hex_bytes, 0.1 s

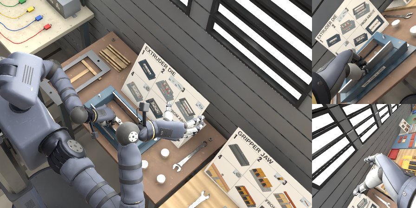R 163 1198 652, 44 39 80, 88 -3 -47, 96, tips 15 -12 123, 21 106 124, 4 106 125, -13 107 122, -28 104 102. L -115 1736 871, 8 99 9, -86 11 -49, 0, tips 15 -39 124, 22 -55 126, 4 -52 125, -12 -49 121, -28 -51 109. Base. Camera 2677, 5 87 49, 100 -6 0

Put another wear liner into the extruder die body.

8008008008008008000008008008008008008008008008008008008008008008007FC80682E7FC7F77FAFFF800800800800800800800800800800800800800800800800800800
